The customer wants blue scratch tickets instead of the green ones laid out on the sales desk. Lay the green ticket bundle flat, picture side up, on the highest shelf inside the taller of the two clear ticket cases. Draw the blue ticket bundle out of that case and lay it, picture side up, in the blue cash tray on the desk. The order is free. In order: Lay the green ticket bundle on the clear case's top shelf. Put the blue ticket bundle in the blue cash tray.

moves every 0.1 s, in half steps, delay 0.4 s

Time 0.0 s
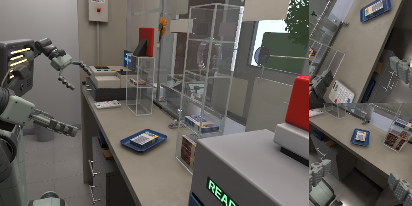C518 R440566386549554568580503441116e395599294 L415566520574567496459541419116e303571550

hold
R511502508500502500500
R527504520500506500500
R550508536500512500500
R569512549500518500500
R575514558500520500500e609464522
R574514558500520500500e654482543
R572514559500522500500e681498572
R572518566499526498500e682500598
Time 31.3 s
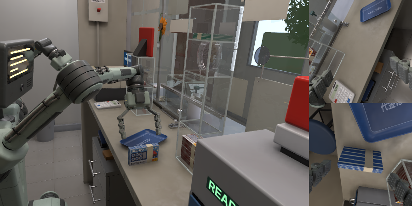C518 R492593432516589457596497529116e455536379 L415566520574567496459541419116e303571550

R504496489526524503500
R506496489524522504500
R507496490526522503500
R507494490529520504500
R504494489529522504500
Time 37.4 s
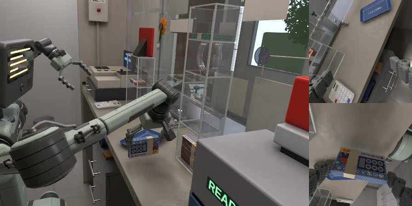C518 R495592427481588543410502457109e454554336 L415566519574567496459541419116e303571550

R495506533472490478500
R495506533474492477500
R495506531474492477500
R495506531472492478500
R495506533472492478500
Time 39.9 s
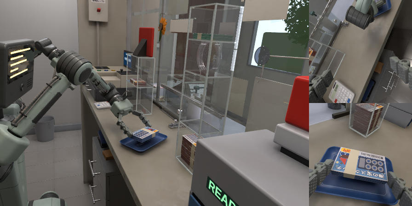C518 R490604468566554449439500421109e438535423 L415566520574567496459541419116e303571550

R499524503
R499528503e512514508
R501524502e518516505
R501514502e512510501
R500506500500498500500e504504500
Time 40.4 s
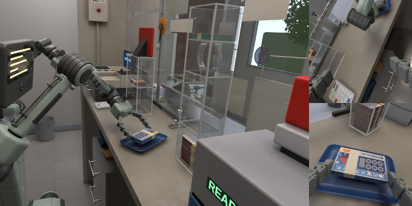C518 R490607468566555449439500421109e439536424 L415566520574567496459541419116e303571550

R498502501
hold
R500502500498500501510
hold
hold
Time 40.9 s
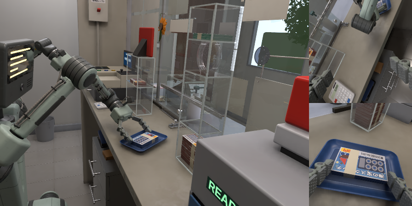C518 R490610468567554450440500420109e441538424 L415566520574567496459541419116e303571550

hold
hold
hold
R498496501
R494484505
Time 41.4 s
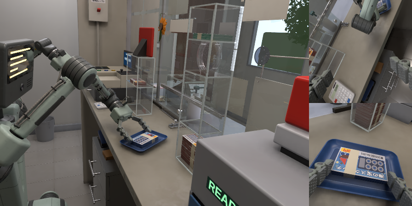C518 R490611468567554449440500420113e441538425 L415566520574567496459541419116e303571550

R488470508
R482452508500498500500
R479440503500492500500
R478426490499486498500
R479420479499480498500
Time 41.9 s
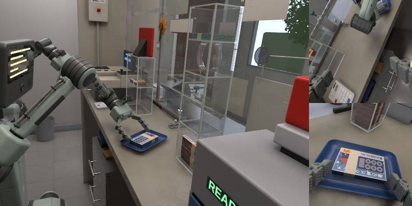C518 R488607469567554449440500420116e440537424 L415566520574567496459541419116e303571550

R479422474499476498500
R482430475499478498500
R487446482500484500500
R492466488500490500500
R497484495
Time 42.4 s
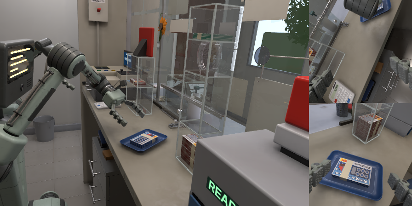C518 R482588466575553460453500412116e434525411 L415566520574567496459541419116e303571551

R499496498
hold
hold
hold
hold
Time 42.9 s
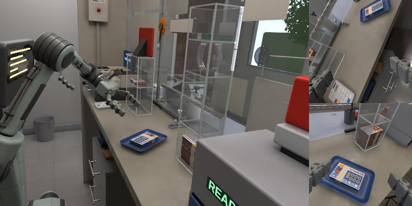C518 R480579463578553467461500408116e432521403 L415566520574567496459541419116e303571550

hold
hold
hold
hold
hold
